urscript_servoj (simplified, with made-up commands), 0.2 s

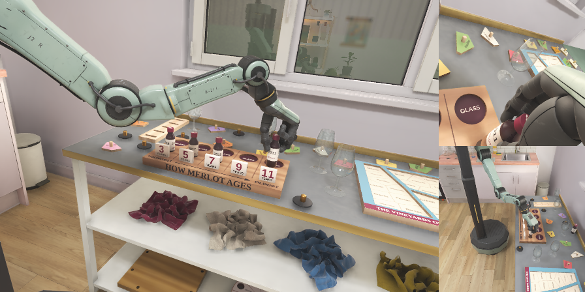R joints 76 42 71 5 -76 -6, 297 -716 123, 1 1 -100, 36 -93 0, 25, tips 19 32 148, 31 76 150, 8 77 149, -14 52 67. Torso joints 585. Base. Camera -503 -514 436, 92 -3 -38, 0 -100 8
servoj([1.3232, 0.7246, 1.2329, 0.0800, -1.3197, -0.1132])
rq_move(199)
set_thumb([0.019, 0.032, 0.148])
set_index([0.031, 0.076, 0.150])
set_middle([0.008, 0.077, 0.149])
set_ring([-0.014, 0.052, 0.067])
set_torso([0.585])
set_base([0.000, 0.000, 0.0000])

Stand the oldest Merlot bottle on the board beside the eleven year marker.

servoj([1.3261, 0.7145, 1.2249, 0.0810, -1.2915, -0.1125])
rq_move(231)
set_thumb([0.020, 0.049, 0.144])
set_index([0.029, 0.066, 0.147])
set_middle([0.008, 0.069, 0.147])
set_ring([-0.014, 0.052, 0.068])
